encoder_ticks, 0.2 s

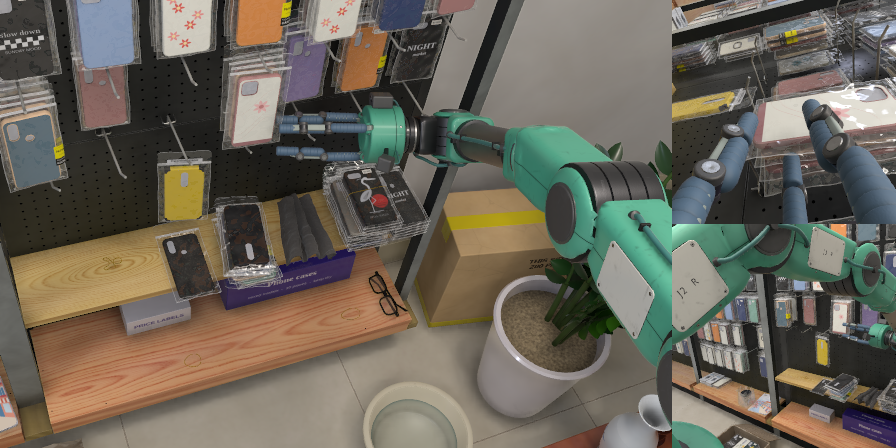R joints 11 61 36 34 92 88 -71, 1005 114 372, 24 97 -1, -48 12 87, 46. Torso joints 37. Camera 101 517 1383, 54 -32 -78, -35 -93 15
2172,2745,2458,2434,3089,3046,1239,46,37

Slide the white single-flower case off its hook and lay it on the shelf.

2164,2737,2464,2442,3090,3045,1234,46,37
